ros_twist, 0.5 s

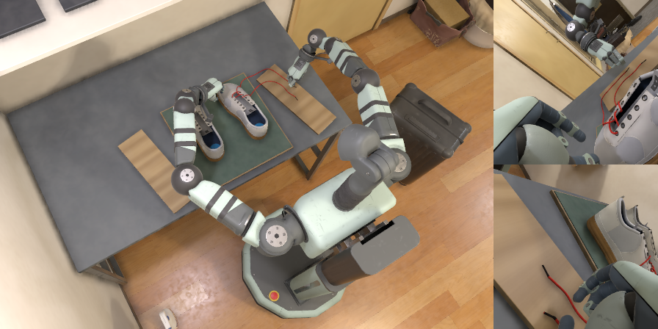R 576 -255 803, 0 0 -100, -30 95 0, 10, tips 14 23 91, 14 55 91, 5 36 63, -9 34 56. L 621 73 919, 7 -28 -96, -34 90 -29, 9, tips 13 -24 105, 13 -55 106, 5 -37 62, -8 -34 55. Base. Camera -35 455 2260, 26 -23 -94, -52 -85 6

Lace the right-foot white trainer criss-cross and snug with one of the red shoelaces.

right_twist: {linear: {x: 0.003, y: -0.002, z: -0.058}, angular: {x: -0.02, y: 0.00, z: -0.02}}
right_gripper: {position: 0.006}
right_thumb: {thumb_x: 0.000, thumb_y: 0.002, thumb_z: -0.001}
right_index: {index_x: 0.001, index_y: -0.005, index_z: -0.001}
right_middle: {middle_x: 0.000, middle_y: 0.001, middle_z: 0.001}
right_ring: {ring_x: -0.001, ring_y: 0.000, ring_z: 0.001}
left_twist: {linear: {x: 0.000, y: 0.000, z: 0.000}, angular: {x: 0.00, y: 0.00, z: 0.00}}
left_gripper: {position: 0.009}
left_thumb: {thumb_x: 0.000, thumb_y: 0.000, thumb_z: 0.000}
left_index: {index_x: 0.000, index_y: 0.000, index_z: 0.000}
left_middle: {middle_x: 0.000, middle_y: 0.000, middle_z: 0.000}
left_ring: {ring_x: 0.000, ring_y: 0.000, ring_z: 0.000}
cmd_vel: {linear: {x: 0.000, y: 0.000}, angular: {z: 0.000}}
